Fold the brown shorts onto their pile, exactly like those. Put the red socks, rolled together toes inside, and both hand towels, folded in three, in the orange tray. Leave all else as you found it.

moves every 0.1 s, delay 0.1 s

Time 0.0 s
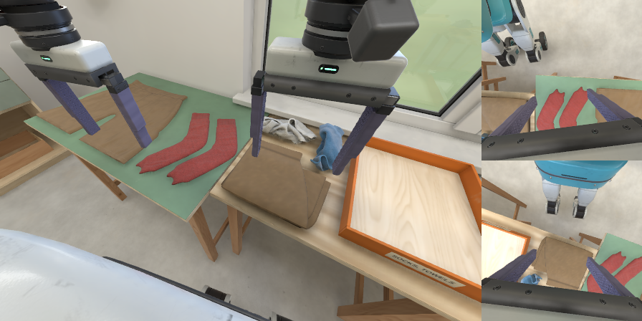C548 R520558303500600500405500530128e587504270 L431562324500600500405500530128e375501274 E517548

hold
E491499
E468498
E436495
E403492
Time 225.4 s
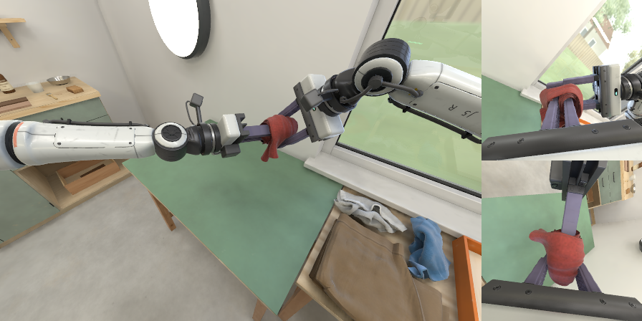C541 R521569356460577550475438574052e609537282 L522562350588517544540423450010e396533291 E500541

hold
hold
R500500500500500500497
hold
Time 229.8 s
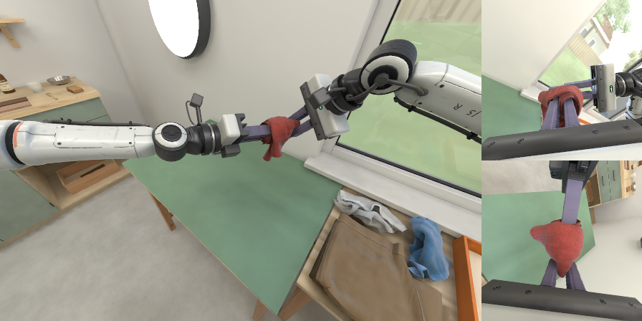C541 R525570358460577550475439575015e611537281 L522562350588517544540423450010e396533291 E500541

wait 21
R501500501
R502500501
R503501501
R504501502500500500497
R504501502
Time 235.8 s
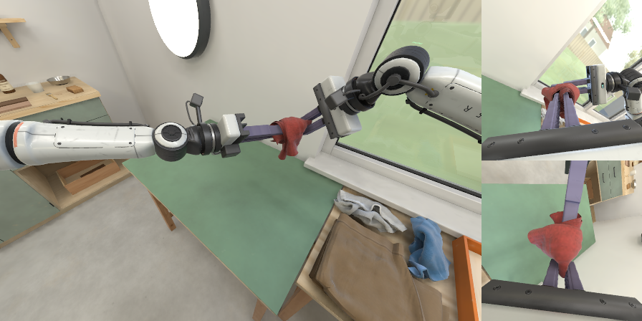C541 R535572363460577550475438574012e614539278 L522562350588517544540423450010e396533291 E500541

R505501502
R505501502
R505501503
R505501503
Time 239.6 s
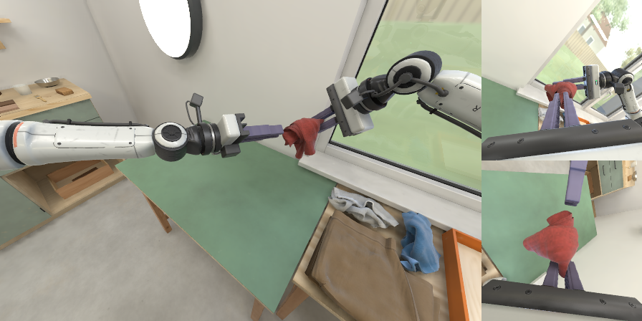C541 R545574368460577551475438574012e615541277 L522562350588517544540423450010e395533290 E500541

B500500444
R501500499 L501500499 B500500437
B500500431
R501500500 B500500427
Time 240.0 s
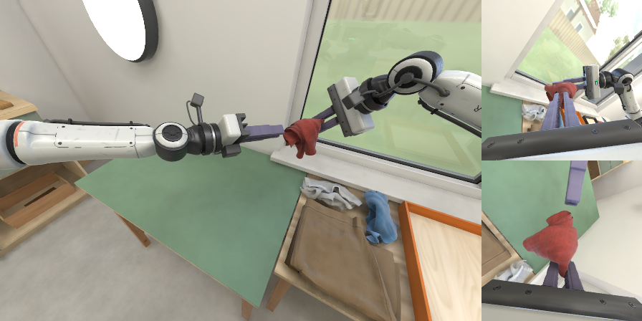C541 R546574368460576551475438574012e614541278 L522562350588517544540423450010e394533288 E500541

B500500425
R500500500500501500500 B500500426
L500500500 B500500429
B500500433
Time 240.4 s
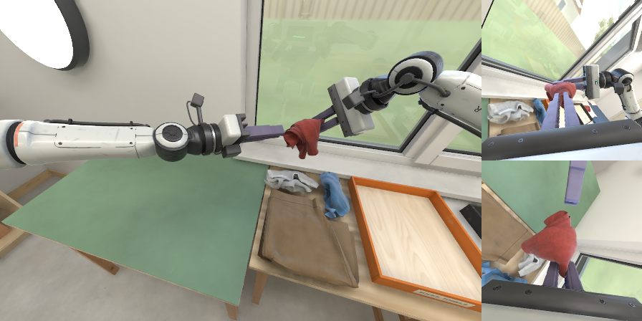C541 R546574368460576551476438574012e616541275 L523562350588518544540423450010e396533291 E500541

B500500440
B500500448
R499499500 B500500458
L499500500 B500500470
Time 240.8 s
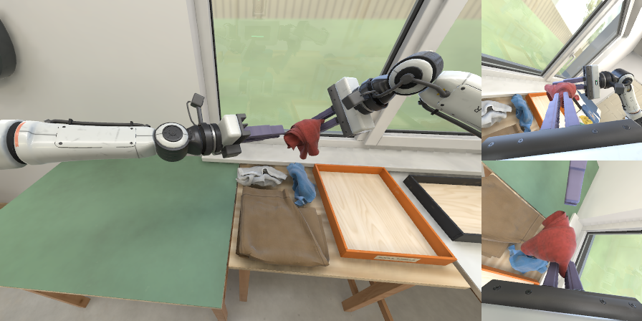C541 R546574368460576551476438574012e615541277 L523562350588518544540423450010e395533290 E500541

R499500500 B500500482
R498500500 L498500500
hold
hold
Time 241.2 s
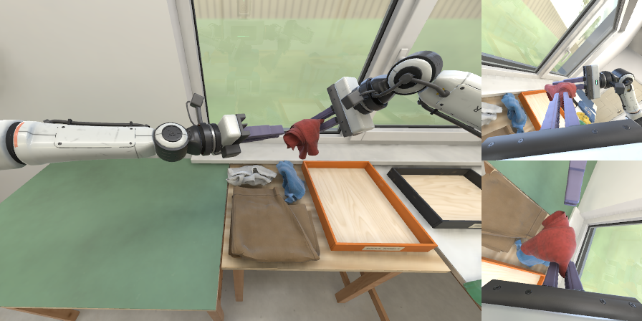C541 R545574368460576551476438574012e616541275 L522562350588517544540423450010e396533291 E500541

hold
hold
hold
hold
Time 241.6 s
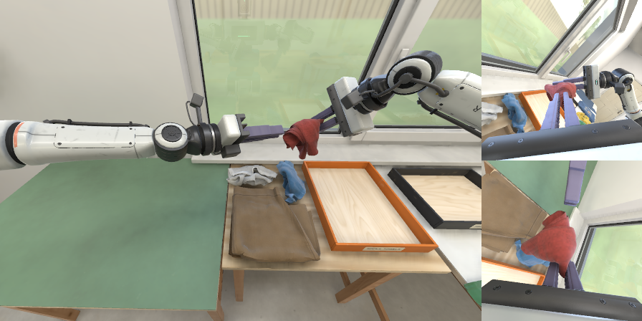C541 R545574368460576551476438574012e616541275 L522562350588517544540423450010e396533291 E500541

hold
hold
hold
hold
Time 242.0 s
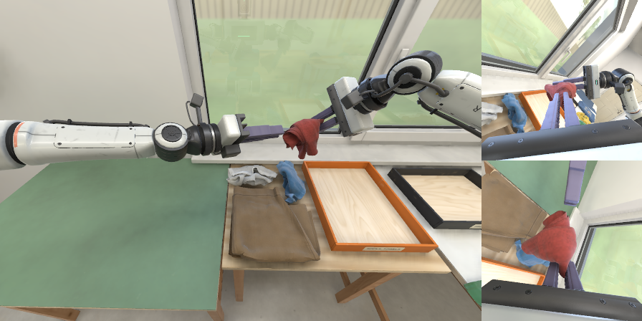C541 R545574368460576551476438574012e616541275 L522562350588517544540423450010e396533291 E500541

hold
hold
hold
hold
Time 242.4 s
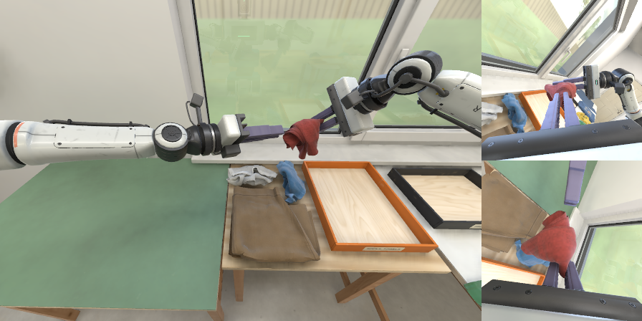C541 R545574368460576551476438575012e616541275 L522562350588517544540423450010e396533291 E500541

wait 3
R505502499500501500500
R510504499499502499500
R515507499498504499500
R519509498498505499500
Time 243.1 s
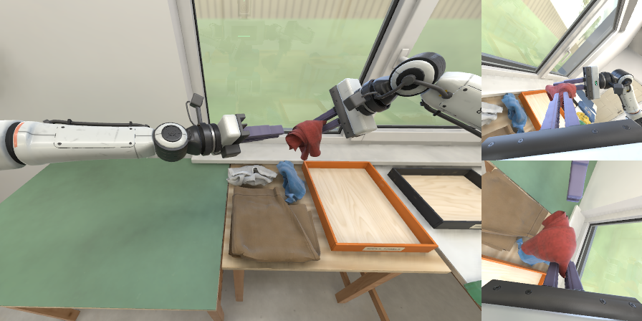C541 R549575367463578551478439576012e617541274 L522562350588517544540423450010e396533291 E500541

R524512497498506499500
R528514497498507498500
R529515496497507498500
R528516495497507498500
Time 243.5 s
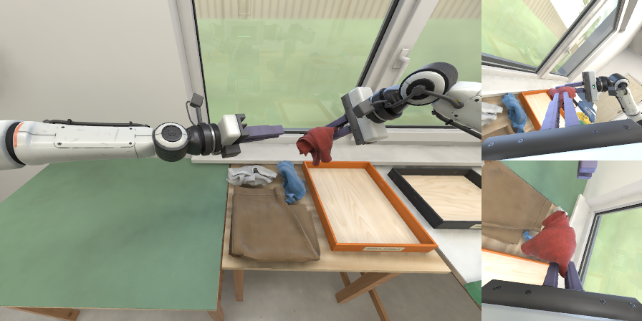C541 R559580366469580552483442579011e620542270 L522562350588517544540423450010e396533291 E500541

R528517496497508498500
R527517496497508498500
R526517495497508499500
R526518495498507499500
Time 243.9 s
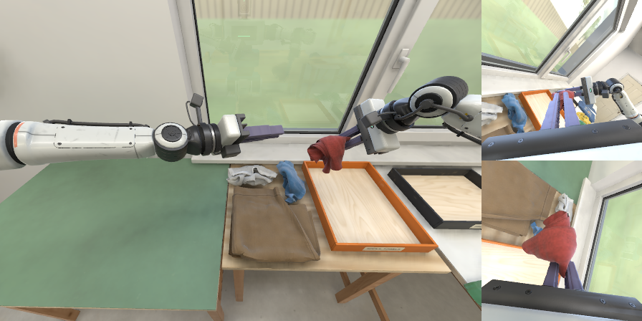C541 R573589364478583551493446584011e624543264 L522562350588517544540423450010e396533291 E500541

R525518495498507498500
R525519495497507498500
R523519496497506498500
R523520495498505499500
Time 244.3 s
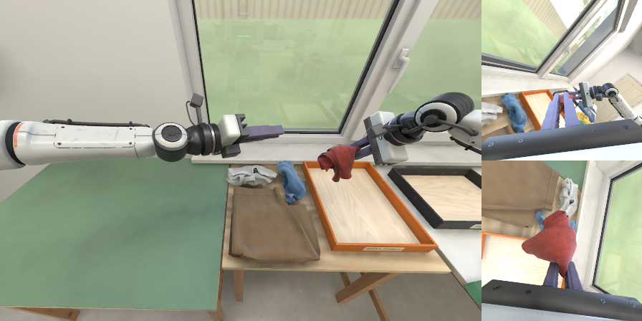C541 R583596362484585550499449586011e625544261 L522562350588517544540423450010e396533291 E500541

R523520494
R522521494
R521522494
R521522494
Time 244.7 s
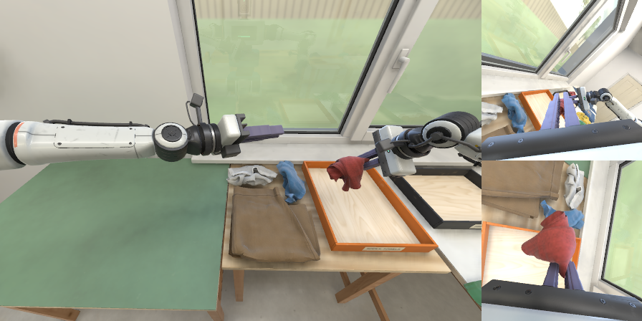C541 R593606359486586550501450587011e627546256 L522562350588517544540423450010e396533291 E500541

R521522494
R521523493
R520524493
R519525493
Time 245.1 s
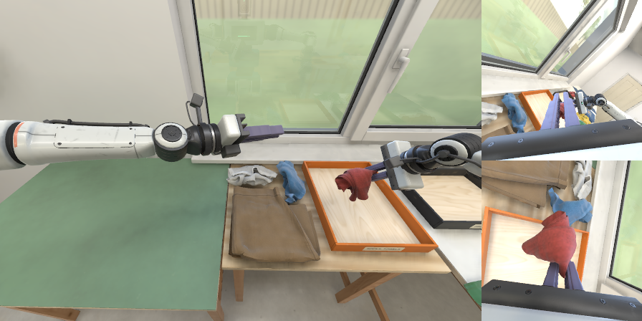C541 R602616357486586550501450587011e629548251 L522562350588517544540423450010e396533291 E500541

R519526493
R518526492
R518526492
R517526492
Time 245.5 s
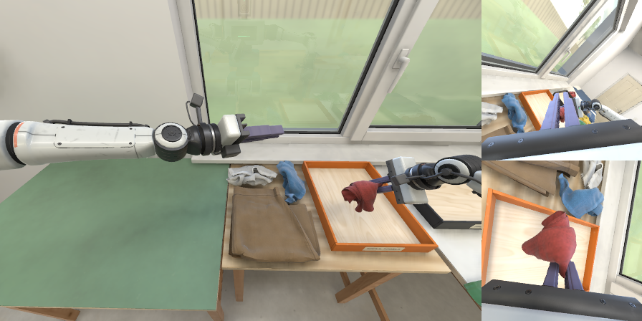C541 R611629353486586550501450587011e630550248 L522562350588517544540423450010e396533291 E500541

R514524493e500501499
R512520494
R509514496
R506511496
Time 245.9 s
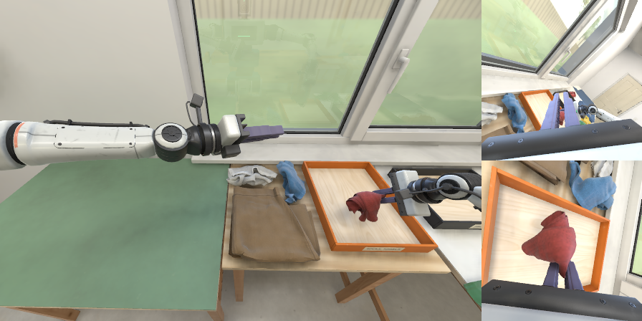C541 R617638350486586550501450587011e630551247 L522562350588517544540423450010e396533291 E500541

R503506498
hold
hold
hold
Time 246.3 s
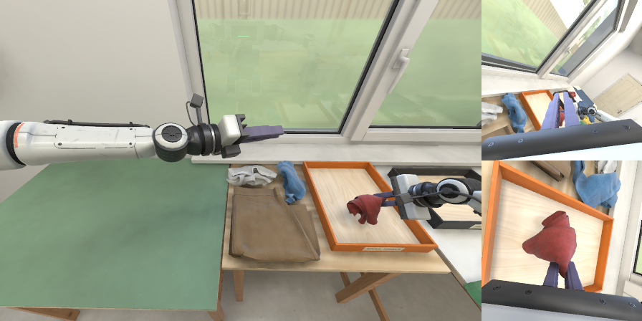C541 R618640350487586550501450586011e630552247 L522562350588517544540423450010e396533291 E500541

hold
hold
R499499501
hold
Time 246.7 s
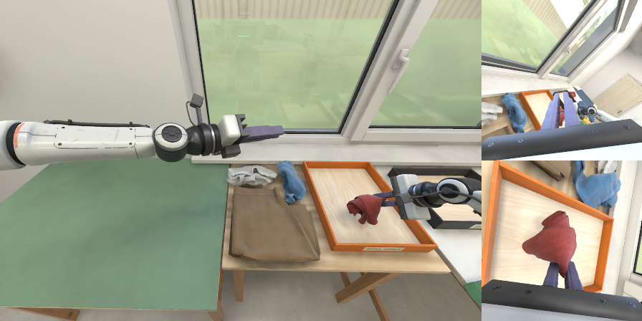C541 R617640350487586550501450587011e630552247 L522562350588517544540423450010e396533291 E500541

R499500501
hold
hold
hold
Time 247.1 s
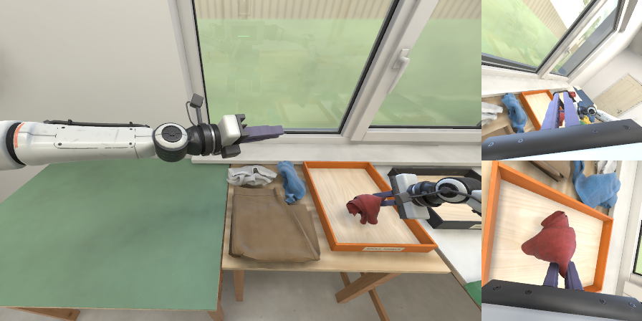C541 R617640350487586550501450587011e630552248 L522562350588517544540423450010e396533291 E500541

hold
hold
hold
hold
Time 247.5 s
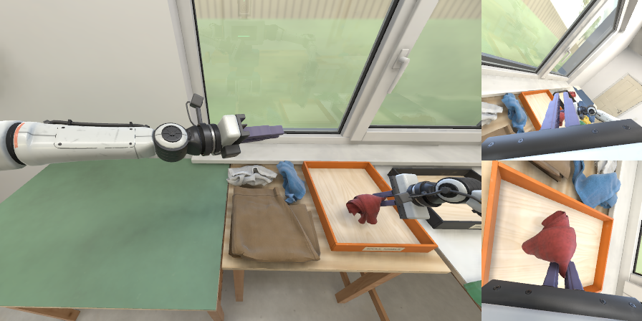C541 R617640350487586550501450587011e630552248 L522562350588517544540423450010e396533291 E500541

hold
hold
hold
hold
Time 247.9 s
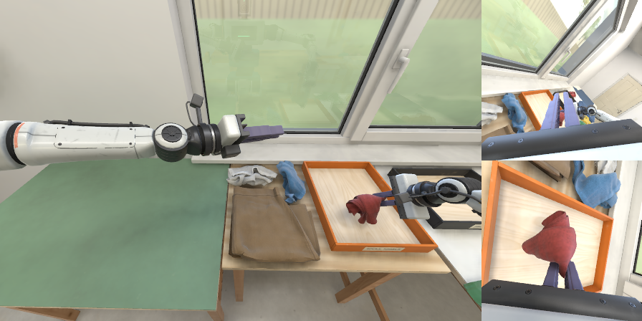C541 R617640350487586550501450587011e630552248 L522562350588517544540423450010e396533291 E500541

hold
hold
hold
hold
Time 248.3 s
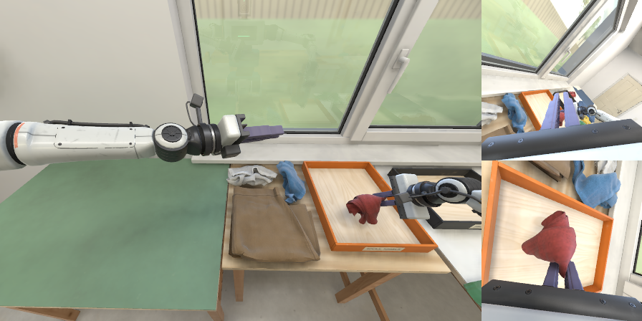C541 R617640350487586550501450587011e630552248 L522562350588517544540423450010e396533291 E500541

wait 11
R500501500501500500500
R500503501
R501504501502500500500
R500505502503500500500
R500507501504500500500
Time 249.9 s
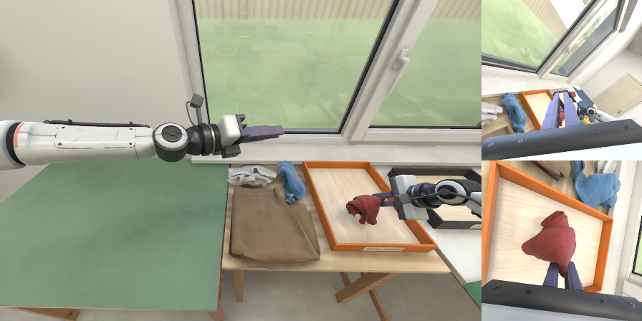C541 R617641350487584552501448585011e630552247 L522562350588517544540423450010e396533291 E500541

R500507502504500500500
R501507501504500499500
R500507501505500499500
R500507501505501500500
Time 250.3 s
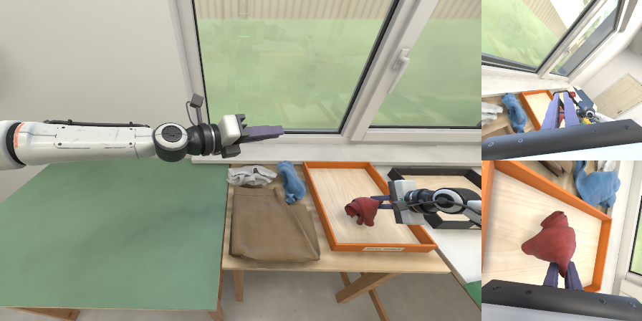C541 R617644351487582556501443582011e630553247 L522562350588517544540423450010e396533291 E500541

R500507500505501500500
R500506500505500500500
R500506500504500500500
R500506500504500500500
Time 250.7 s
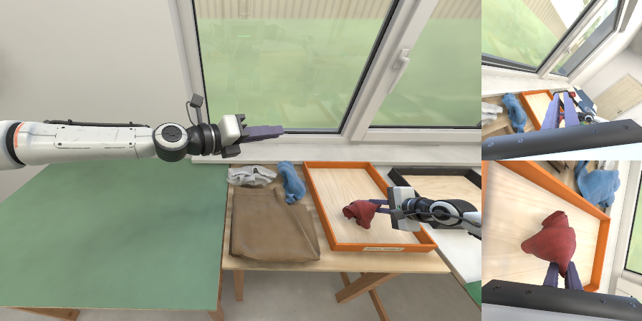C541 R617647351488577563501437578011e630554246 L522562350588517544540423450010e396533291 E500541

R500506499504500500500
R500505496
R500505492
R500505488
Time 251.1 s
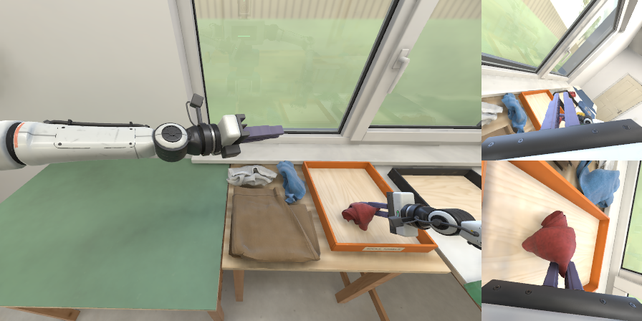C541 R617649351488574566501433574011e630556245 L522562350588517544540423450010e396533291 E500541

R500504486
R500504485
R499503486499500501500
R500502487498500500500
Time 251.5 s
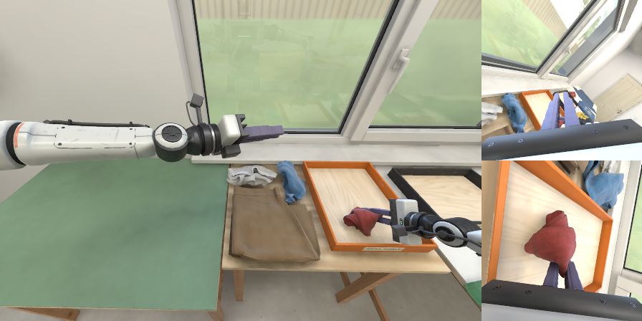C541 R617652344488574566501433575011e631554241 L522562350588517544540423450010e396534291 E500541

R499502487497500500500
R499502487497500500500
R500502487497500500500
R500501488
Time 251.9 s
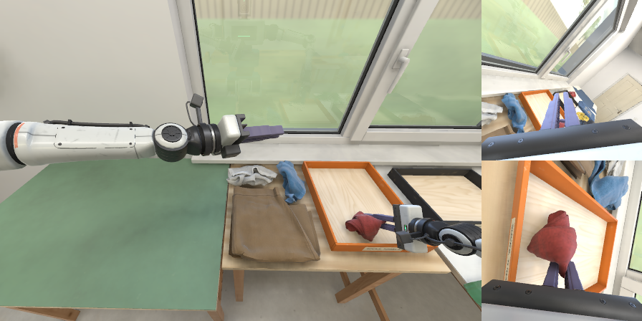C541 R617652339488576564501436577011e632552239 L522562350588517544540423450010e396534291 E500541

R499501490498500500500
R500500493
R499500495
hold
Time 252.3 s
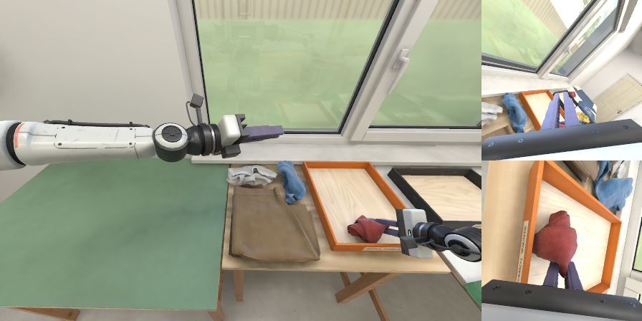C541 R617652335488578562501438578011e633551237 L522562350588517544540423450010e396534291 E500541

hold
hold
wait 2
R501500500
hold
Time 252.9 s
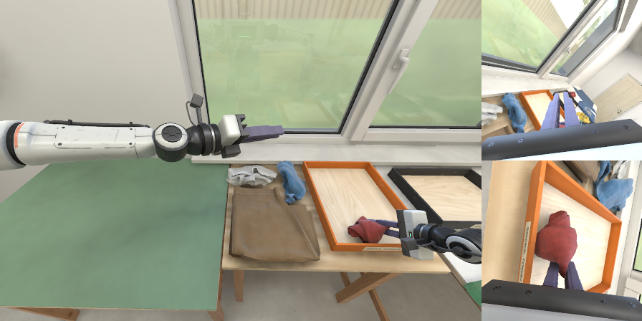C541 R617652334488578562501438578011e633550237 L522562350588517544540423450010e396533291 E500541

hold
hold
R500500500499500501503
R500500500499500501504
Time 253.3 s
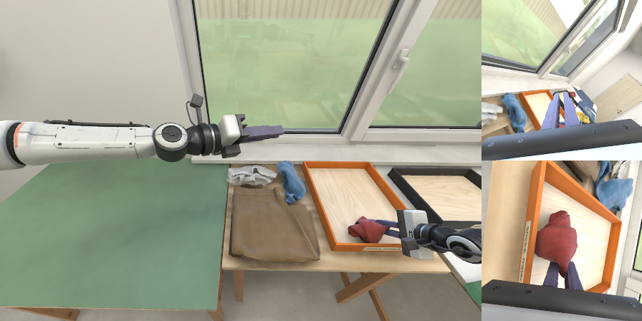C541 R617652334487578561501438579011e633550237 L522562350588517544540423450010e396533291 E500541

hold
R500500501500500500508
hold
R500499501500500500504
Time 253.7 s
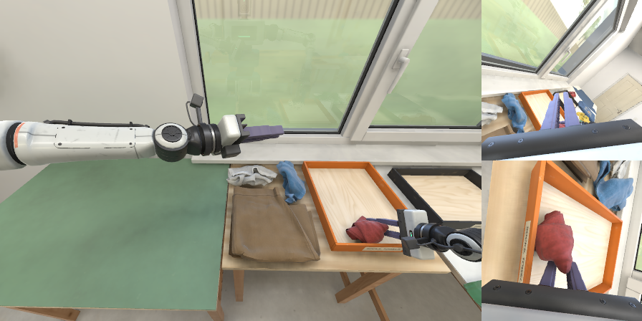C541 R617653334487578561501439579019e633550237 L522562350588517544540423450010e396533291 E500541

R499498502
R499498502500500501506
R500499502
R501499502500500500505
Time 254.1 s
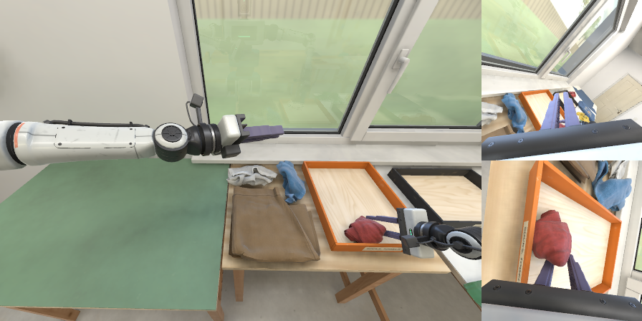C541 R617652335487578561502439579029e633550237 L522562350588517544540423450010e396533291 E500541

R500499502
R500498502
R503498502
R507498502500500500504
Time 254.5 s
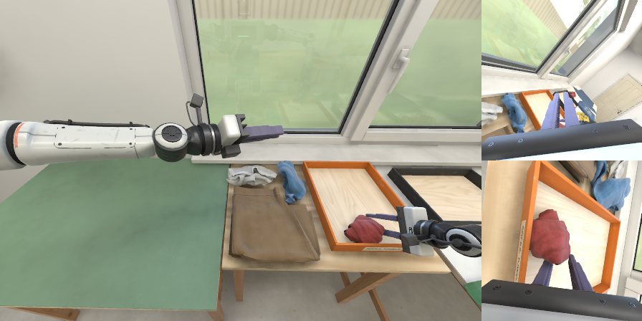C541 R617651336487578561502439579034e633550237 L522562350588517544540423450010e396533291 E500541

R514498502
R519497502
R517494502
R511492501499501499503
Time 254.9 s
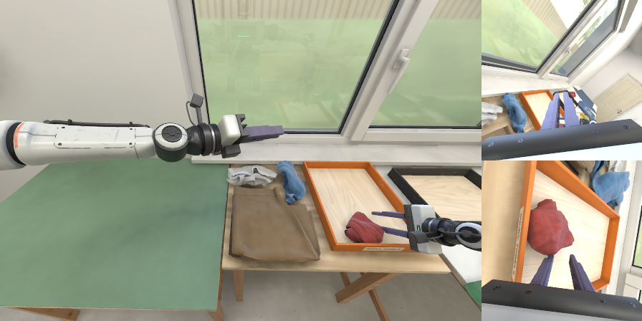C541 R624649337487578561502439579038e633550237 L522562350588517544540423450010e396533291 E500541

R506488500498503498500
R502483500497505498500
R500476501496506498500
R500471501496507497504
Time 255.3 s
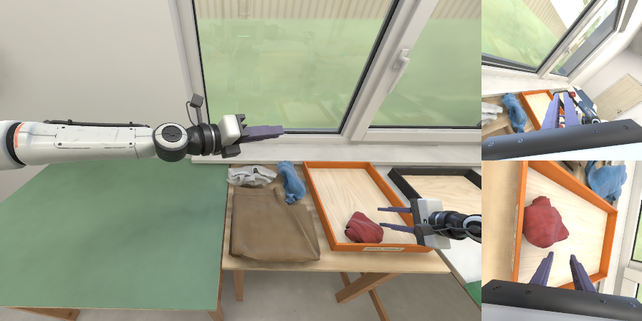C541 R626642337493581558505442582041e633546235 L522562350588517544540423450010e396533291 E500541

R501469500496507497500
R500470500496507498500
R496471504497508502500
R492472507498509505503
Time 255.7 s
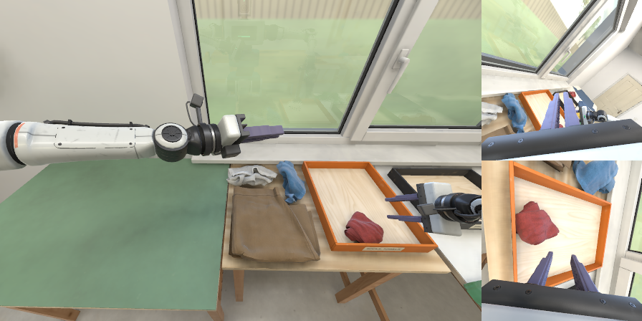C541 R626630337501584554512446584045e634543233 L522562350588517544540423450010e396534291 E500541

R487472510498509506500
R484472513498509505500
R483475514498508505500
R484479513498506504500
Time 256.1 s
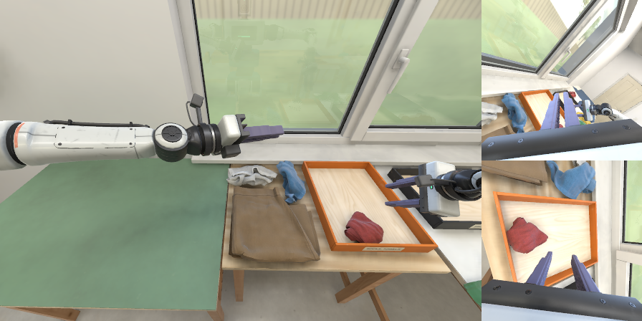C541 R620617342501586551528450582048e634543235 L522562350588517544540423450010e396533291 E500541

R488484510499505503500
R491489508499504502500
R495494504
R499498501500500501500
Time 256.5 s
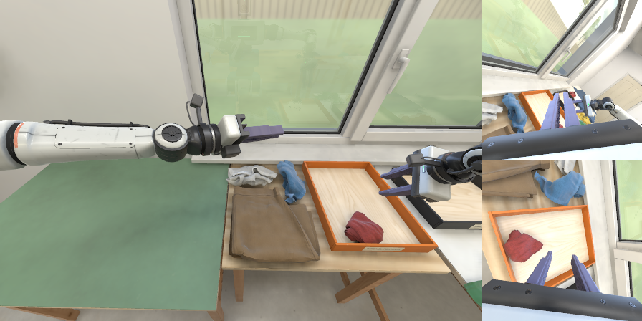C541 R615611346501587549536454581048e633545240 L522562350588517544540423450010e396533291 E500541

R500500500
hold
hold
hold
L500499500502500501500
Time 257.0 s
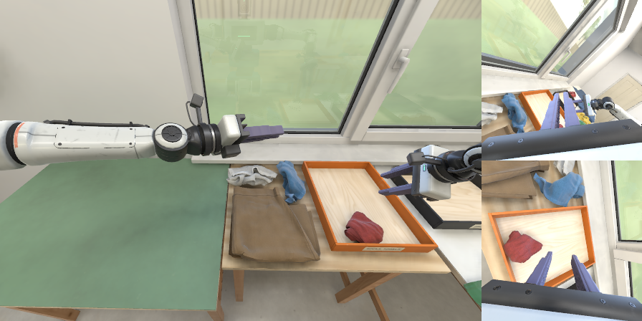C541 R615611346500587550536454581048e633545240 L522562350588517544540423450010e396533291 E500541

L500498501505500502500
L501498502507501502500
L501497502509501503500
L500496502511501503500
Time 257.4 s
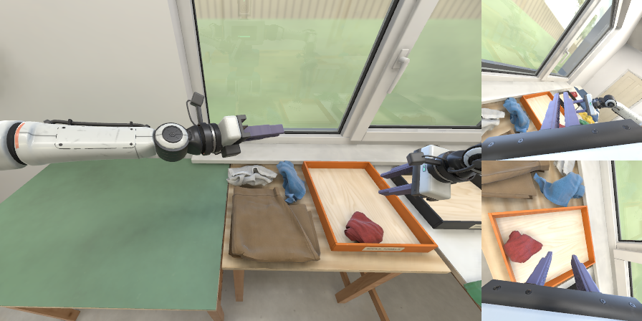C541 R615611346500587550536454581048e633545240 L522561351588516545542430442010e396533291 E500541

L501495502513501504500
L501494504516501505500
L501492503518502506500
L502491502520502506500
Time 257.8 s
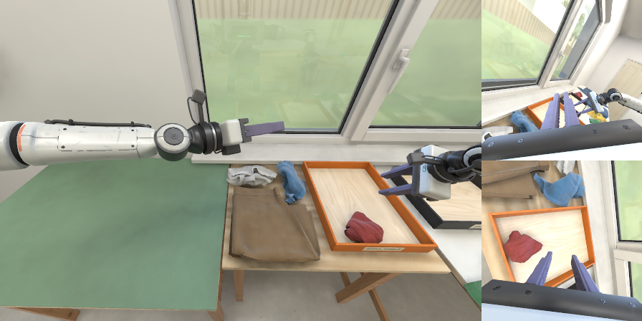C541 R615611346500587550536454581048e633545240 L523559352588512546545446429010e396534291 E500541

L502490502522502507500e502499501
L503489502524502507500e504498502
L503487501526502507500e502499501
Re500496500 L504487499528502508500e501502500
